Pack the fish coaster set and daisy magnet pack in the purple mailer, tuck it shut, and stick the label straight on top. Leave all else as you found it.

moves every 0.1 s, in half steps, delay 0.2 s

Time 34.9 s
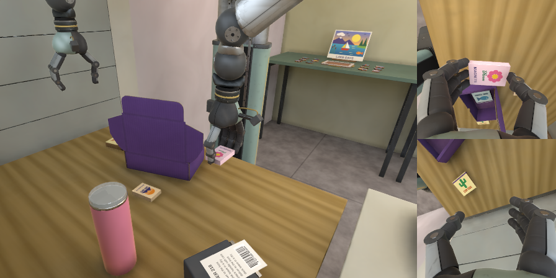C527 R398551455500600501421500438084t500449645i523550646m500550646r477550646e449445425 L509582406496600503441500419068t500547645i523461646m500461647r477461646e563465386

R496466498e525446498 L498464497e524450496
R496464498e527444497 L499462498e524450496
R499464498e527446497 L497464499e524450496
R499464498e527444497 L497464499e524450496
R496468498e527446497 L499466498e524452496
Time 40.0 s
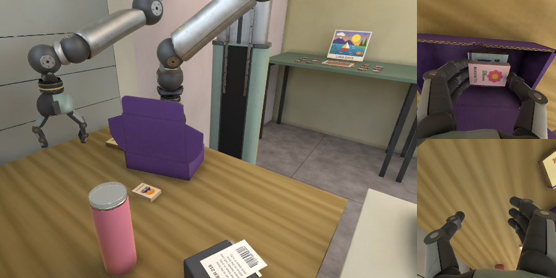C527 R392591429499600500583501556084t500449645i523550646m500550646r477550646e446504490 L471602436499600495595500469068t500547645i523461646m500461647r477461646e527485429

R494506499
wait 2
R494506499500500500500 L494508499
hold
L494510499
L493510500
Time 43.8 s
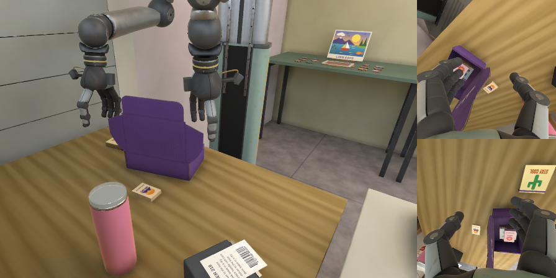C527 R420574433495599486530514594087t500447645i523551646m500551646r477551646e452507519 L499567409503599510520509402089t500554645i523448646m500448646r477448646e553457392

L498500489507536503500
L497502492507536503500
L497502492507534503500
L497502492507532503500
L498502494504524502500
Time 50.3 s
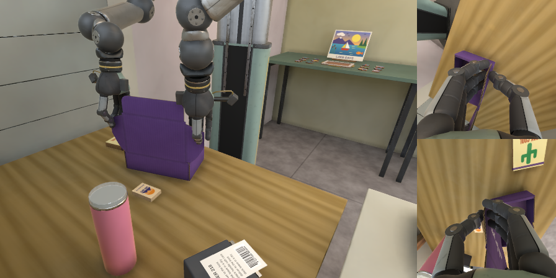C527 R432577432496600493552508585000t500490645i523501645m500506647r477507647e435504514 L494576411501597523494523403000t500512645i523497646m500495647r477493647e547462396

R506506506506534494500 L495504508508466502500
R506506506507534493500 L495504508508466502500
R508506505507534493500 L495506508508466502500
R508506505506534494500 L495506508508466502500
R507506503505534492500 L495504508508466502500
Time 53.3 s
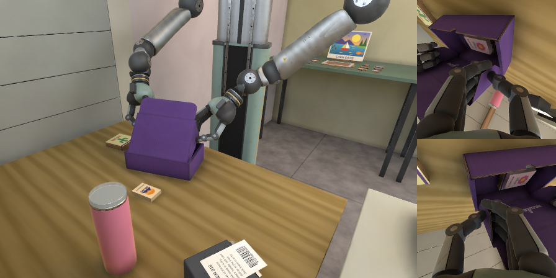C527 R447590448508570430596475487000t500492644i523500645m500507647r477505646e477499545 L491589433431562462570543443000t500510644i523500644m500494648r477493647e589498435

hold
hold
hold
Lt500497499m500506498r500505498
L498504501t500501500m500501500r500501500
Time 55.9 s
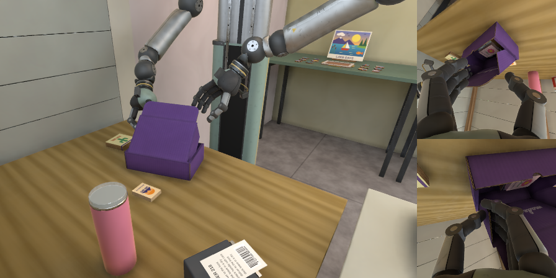C527 R447591448506566425597478489000t500491644i523500645m500507647r477505646e477499545 L497570445440579484533506406070t500544645i523458647m500457647r477457647e596483415

L468476502497538485500
Rm500490495r500494497 L458478508498538487500
L450482518500536488500
L444484524501536490500
L441484527499538491500e436482475
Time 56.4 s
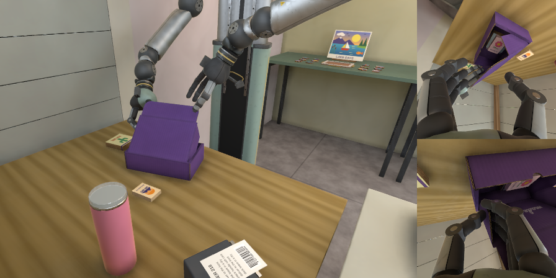C527 R447591448506566425597478489000t500491644i523500645m500507647r477505646e477499545 L488563447448585500500500400070t500544645i523458647m500457647r477457647e584477405

L444490524499536491500
L452500522500530493500
L471520514501518497500
L489536505502508499500
L497540499
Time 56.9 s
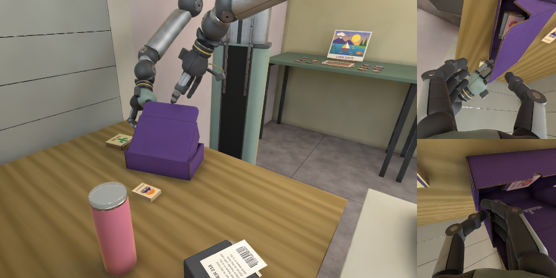C527 R447591448506566425597478489000t500491644i523500645m500507647r477506646e477499545 L476562454455588513472500404070t500544645i523458647m500457647r477457647e566475402

L498536497500500500500
L497524499
hold
hold
hold
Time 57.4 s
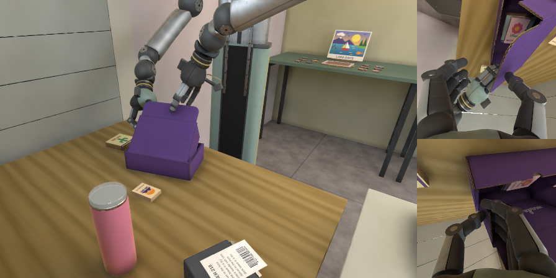C527 R447591448506566425597478489000t500491644i523500645m500507647r477506646e477499545 L476568454455588514471500404070t500544645i523458647m500457647r477457647e565478404

Rt500503499m500494498r500497499 L502504506t500504500i500496500m500496500r500496500
R498504501t500501500m500499500r500499500 L503504515t500507500i500493500m500493500r500493500
Rt500499500i500501500m500501500r500501500 L501504516t500510500i500490500m500490500r500490500
L500502514t500513500i500489500m500489500r500489500
R500504500t500499499i500502500m500501499r500501499 L500502512t500516499i500488500m500489500r500489500
R498502501i500502500 L499504510t500517498i500488499m500489499r500489499
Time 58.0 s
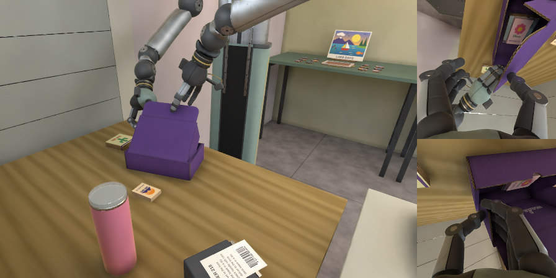C527 R447591449506566425597478488000t500490645i523500644m500508647r477507647e477499545 L477568457455588514471500404085t500552645i523449647m500449647r477449647e566479405

Rt500495500i500506501m500505500r500505500 L501506509t500512499i500489499m500489499r500489499
R499502503t500490500i500513501m500509500r500510500 L501504509t500507500i500492500m500491500r500491500
R503498515500496500500t500488500i500514501m500509500r500510500 Li500495500m500495500r500495500
R504490528t500492500i500511501r500506500
R496482545501494502500t500498500e528468546
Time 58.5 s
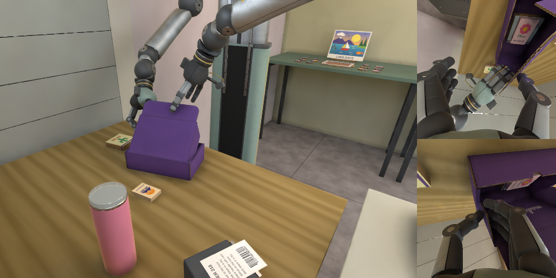C527 R447591450507566425597478489013t500483644i523509645m500514646r477514646e477498547 L478568460455588514471500404120t500570644i523433647m500432647r477433647e566480406

R482476557502492503500t500501500i500503501
R451478546502492506500 Lt500499500
R424484526503492508500
R429490486510486515500i500501500
R449494452516480521500e480508491
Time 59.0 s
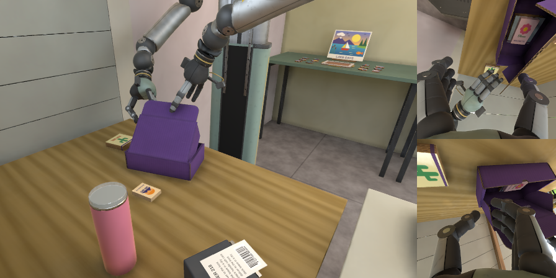C527 R443585461508567426598481494021t500479644i523517646m500518647r477518646e476494555 L478568460455588514471500404121t500571645i523432647m500432647r477432647e566480406

R466496436515478523500e485514481 L498508501t500498501
R471496438516476525500e481512481 L501510504499500498500
R478498440518474524500e478510481 L499516510
R487498447517474522500e481510481 L500520512501500497500
R492500448518472520500e482510480 L500522512499500496500
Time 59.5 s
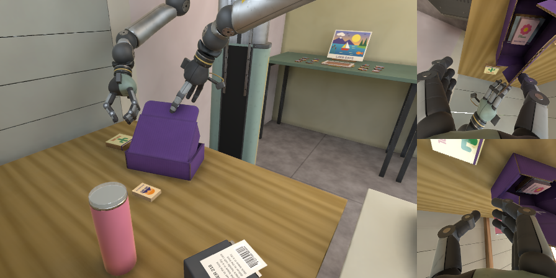C527 R429582449507578438599501513021t500479644i523518646m500518647r477518646e461500548 L478569460455589513471500404121t500571645i523432647m500432647r477432647e565480406

R502500451518472520500 L500522512499500496500t500497501
R507500455518472520500 L500522512499500496500
R511502455518472520500 L500522512499500496500
R515504457518472517500 L500522512
R519506456519470514500 L499524513499500496500
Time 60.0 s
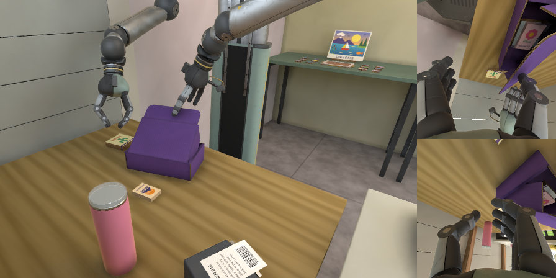C527 R429581437505588453590516540021t500479644i523518646m500518647r477518646e451503538 L479574464458590512471499404120t500570645i523432647m500432647r477432647e563483409

R524510456519470514500 L500524512499500496500
R525514455519468514500 L499522510499500496500
R529520457518468512500 L499524510501500494500
R534522454518468512500e491506446 L499524510501500494500
R537524454518470510500e497504440 L499524510499500496500
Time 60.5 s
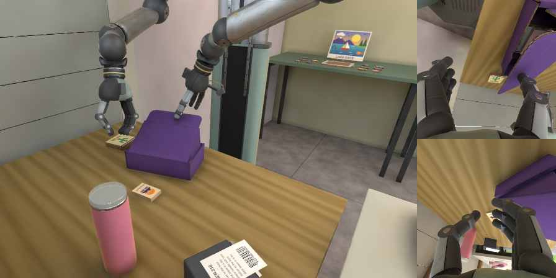C527 R436583425504595470572518567021t500479644i523518646m500518647r477518646e443506522 L480579467461592511472499404120t500570645i523432647m500432647r477432647e561486413

R542526454519470507500e497502433 L500524507
R543530453519468507500e500498426 L500526507499500496500
R543530453519466507500e506496422 L500526507499500496500
R541528457518468505500e512492423 L498524508499500496500
R534524461517472504500e516490430 L499522506499500496500
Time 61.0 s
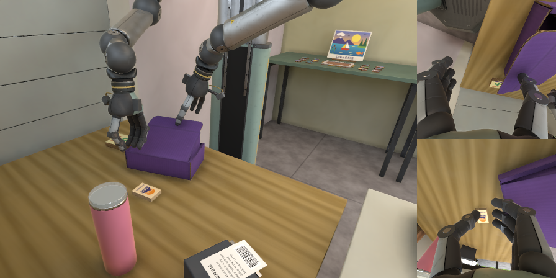C527 R447589413502599488547510588021t500479644i523518646m500518647r477518646e442505500 L480585469465593510472500404120t500570645i523432647m500432647r477432647e558489416

R528520470514480503500 L498518504
R517514479508486502500 L498516504501500497500
R508510487
hold
hold
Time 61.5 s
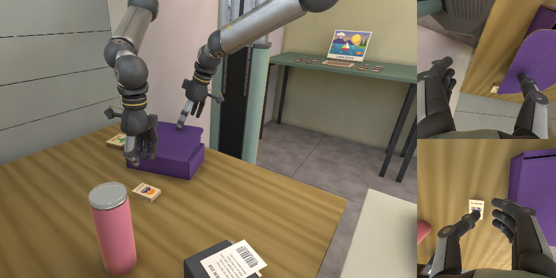C527 R455593406500600500529500596021t500479644i523518646m500518647r477518646e443502485 L481589471467594509472500404120t500570645i523432647m500432647r477432647e557490418

hold
R499512503t500502500i500497500m500497500r500497500 L498512501
R500520507t500504500i500495500m500495500r500496500 L502520503502502499500
R502526511r500496500 L504524507500504500500
R502530511500502500500t500504500i500495500m500495500r500496500 L505524508e511498495
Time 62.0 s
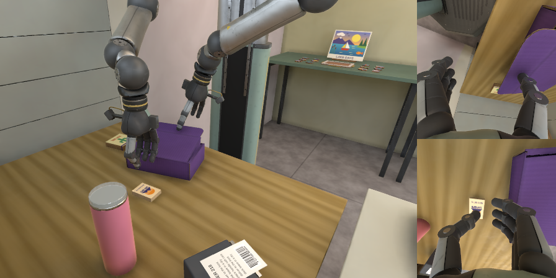C527 R456594406500600500528500596019t500480644i523517646m500517647r477516646e443502485 L481590471467594509472500404120t500570645i523432647m500432647r477432647e556490419

R503534515t500504500i500495500m500495500r500496500 L504526509
R503532515502502499500i500495500m500495500r500496500 L502528506
R502524513t500504500i500495500m500495500r500496500 L501530504
R502516511500502500500t500504500i500495500m500495500r500496500 L498532501
R501512509i500495500m500495500r500496500 L497534495
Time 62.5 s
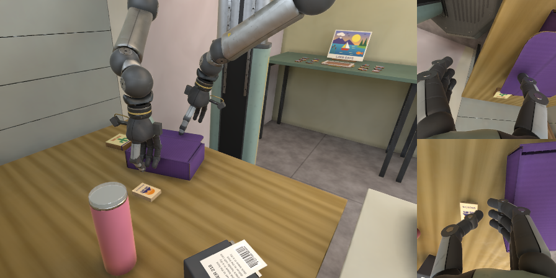C527 R457601411500600500530500595006t500486644i523509647m500510647r477511646e443503486 L483595474467594509470499405121t500570645i523432647m500432647r477432647e555492421

R500510507t500504500r500496500 L494536487
Rt500504501r500496500 L495528489t500497501
R498508497 L499518498503502498500
Rt500505500 L503508512500502500500
Rt500503498i500498499m500497498r500499499 L509502528497500499500
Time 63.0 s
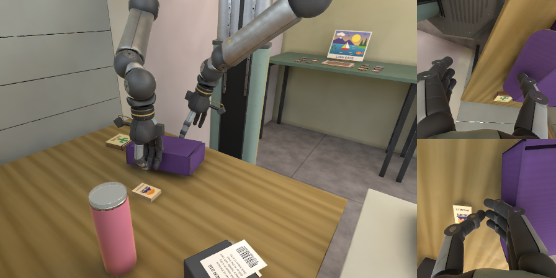C527 R457602413500600500530500595000t500490645i523504647m500505647r477505646e443503488 L482600474466594508470497405118t500568645i523432647m500432647r477432647e554493424

R499504498t500504498m500496498r500498499 L510502534497500499500t500500501
L505506530498500501500
Rr500499500 L502506518498500501500t500501500
hold
hold
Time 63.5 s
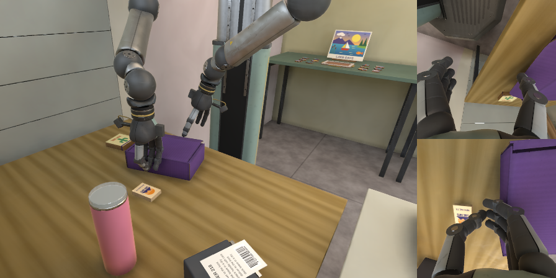C527 R458602413500600500530500595000t500492645i523503646m500506647r477503646e443503488 L485600480466594504470493405119t500568646i523432647m500432647r477432647e555495426

Lt500501499
hold
hold
L496504501
Rt500502499m500497499 L494502502
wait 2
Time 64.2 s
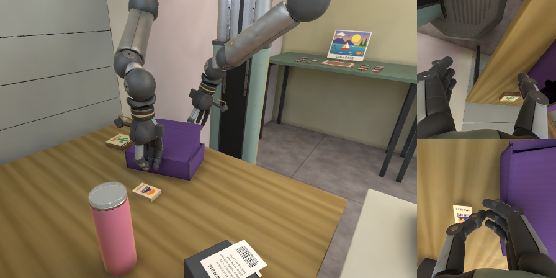C527 R458602413500600500530500595000t500492645i523502646m500506647r477502646e443503488 L485600481466594504470493405120t500570645i523432647m500432647r477432647e554495427

hold
L498494497504500499500
L497480495509500496500
L495468492516500495500
L495460492518502495500
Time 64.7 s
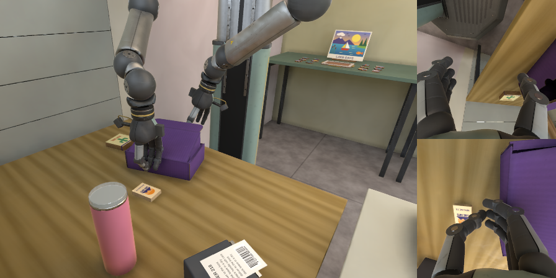C527 R458602413500600500530500595000t500491645i523502646m500506647r477502646e443503488 L485597481466594507470497405120t500570645i523432647m500432647r477432647e556495425

L493456490520502494500
L493458490517500494500
L493476486513500494500
L491492479
L490506478
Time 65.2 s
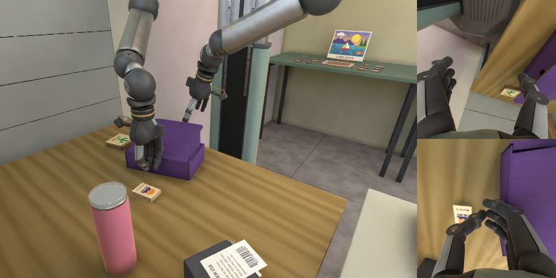C527 R458602413500600500530500595000t500491645i523502646m500506647r477502646e443503488 L484586479471593522470513406120t500570645i523432647m500432647r477432647e559491419

Rm500498499 L490514473496500501500
L488518470492500503500t500504499
Rt500503498 L487518465489500502500t500507498
Rt500503498 L486520464489498502500t500510497
Rm500501499 L485522462492498503500t500513496e509490485
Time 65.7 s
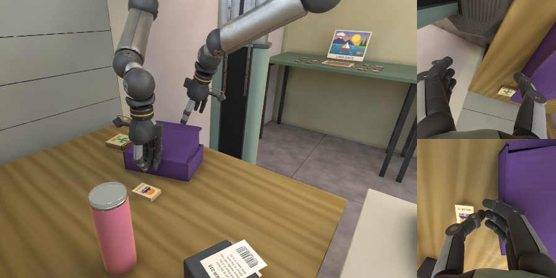C527 R457601412500600499531501595000t500490645i523502646m500503646r477502646e443503487 L483588474470594519469510405112t500561647i523432647m500432647r477432647e558490418

Rt500503498 L487522461t500515496
Rm500503500 L485520462t500516495
L488520467t500514495
R502508506 L490516473502500499500
R502500511t500503499 L492512481t500509496
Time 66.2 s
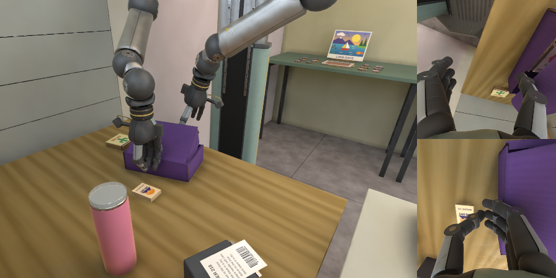C527 R457601412500600500530500595000t500489644i523502645m500503646r477502645e443503487 L480592467469594516470506405121t500571645i523432647m500432647r477432647e556489417

R503488515t500502499 Lt500507497
R504480524 Lt500505498
R505476530 Lt500503498
R510476537 Lt500501499
R511474543t500502499
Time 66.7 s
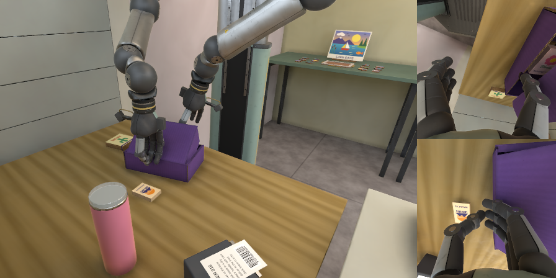C527 R459597416500600500530500595000t500489644i523502645m500505646r477502646e443504492 L480593465470594517470507405126t500575643i523432647m500432647r477432647e556489417

R513474549 Lt500499500
R514474551 Lt500499501
R515474552e528506572 Lt500499501
R512478552 Lt500500501
R511484543m500502501
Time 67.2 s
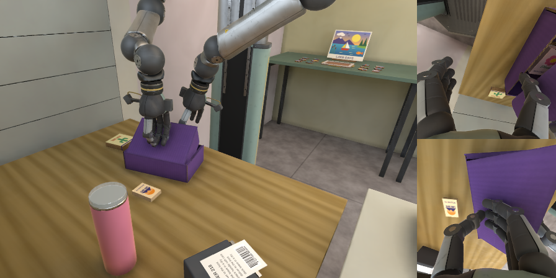C527 R463587429500600499530501595000t500489644i523502645m500503645r477502646e447507510 L480593465470594517470507405122t500571644i523432647m500432647r477432647e556489417

R508494531t500502499 Lt500502500
R504500517
R500506507m500503501 Lt500503498
Lt500504498
hold
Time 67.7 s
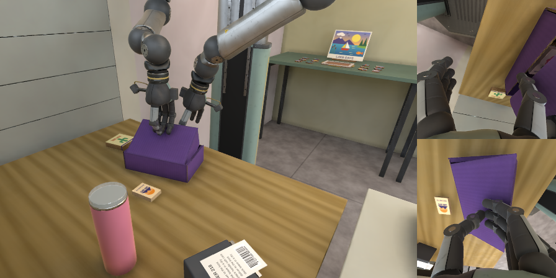C527 R465584436500600499531501595000t500489644i523502646m500503645r477502646e449507517 L480593465470594517470508405118t500567646i523432647m500432647r477432647e556489417

hold
L494506494494500502500t500506498
L493510490488500503500
L492514488483502506500t500507497
L493516486478500507500
R498510504502502499500t500501499 L491514487480500506500t500508497
R500514507502504499500 L493512490486500504500
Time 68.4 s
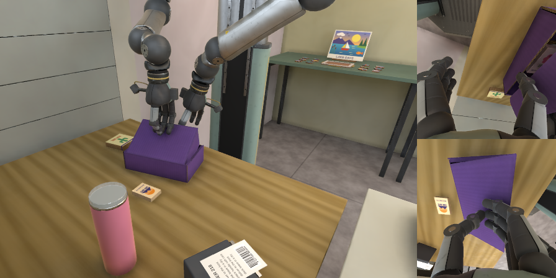C527 R465584436500600500531500595000t500489644i523502646m500503645r477502646e449507517 L479595464467594510469499405118t500568645i523432647m500432647r477432647e555490418

R501520509 L493508490491500504500
R500522512 L496504493t500508497
R499522510 Lt500508497
R501522509
R499516506 Lt500508497
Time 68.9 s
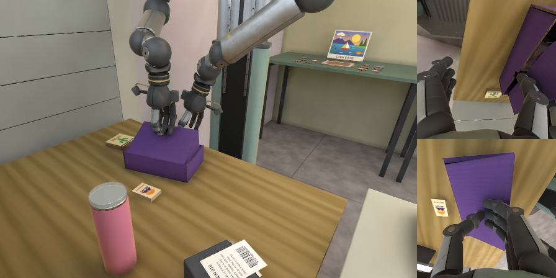C527 R465586437500600500532500595000t500489644i523502645m500503645r477502645e448507518 L479596463464593502469490405119t500569645i523432647m500432647r477432647e555490419

Rm500504502
Lt500509497
hold
R498512504 Lt500503499i500502500m500502500r500502500
R499518506 L494502494t500496500i500506500m500505500r500505500
R500524507500502500500 L496502498t500492500i500509500m500508500r500508500
R500528507 L503498508t500491499i500510500m500510500r500510500
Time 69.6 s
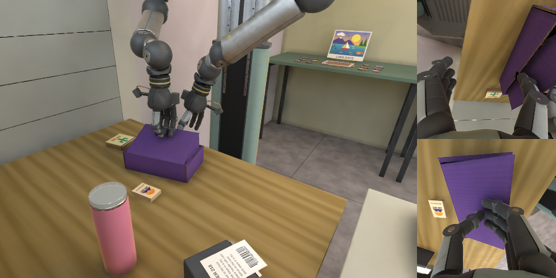C527 R466588438500600500533500595000t500488644i523501645m500503645r477501645e446507518 L479596463465593502469490405119t500569645i523432647m500433647r477433647e555490419

R500528507 L514492515t500493499i500510500m500510500r500510500
R501528504 L540484514497502502500t500494500i500510500m500511500r500511500
R501526504 L563480502493506504500t500495500i500511500m500511500r500511500
R499524503 L578478480488510508500t500494500i500511500m500511500r500511500e589474461
R498522501t500504499m500502501 L583480458485510510500t500493500i500512500m500511500r500511500e615476471
